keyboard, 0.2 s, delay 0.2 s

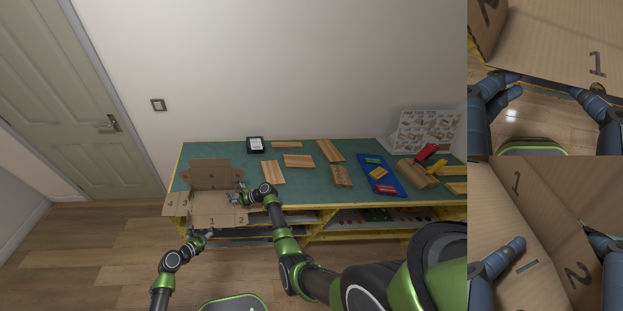R -16 810 537, -66 38 65, 46 -48 75, 55, tips 0 -32 145, 12 33 147, -12 47 145. L -159 853 323, 1 70 71, 97 -17 15, 53, tips 0 35 145, 12 -35 146, -12 -35 146. Base. Camera 840, 0 71 71, 100 0 0

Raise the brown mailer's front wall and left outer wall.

R> x3 L> d10 r18 w17 k4 q3 l3 z2
